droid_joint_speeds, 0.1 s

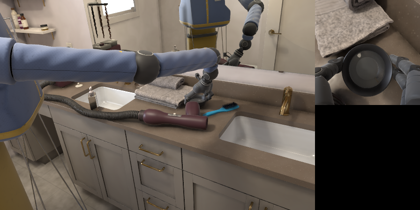R joints 76 -3 -87 35 -64 20 119, 954 250 45, -10 57 -81, 99 17 0, 106, tips 0 -66 176, 15 62 178, -15 62 178. Torso joints 853. Camera 532 -1029 709, 13 88 -45, 98 -19 -9

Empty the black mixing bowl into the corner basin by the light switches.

[0.00, 0.00, 0.00, 0.00, 0.00, 0.00, 0.00, 0.42, 0.000, 0.052, 0.000, 0.000, -0.046, -0.009, 0.000, -0.046, -0.009, 0.000]
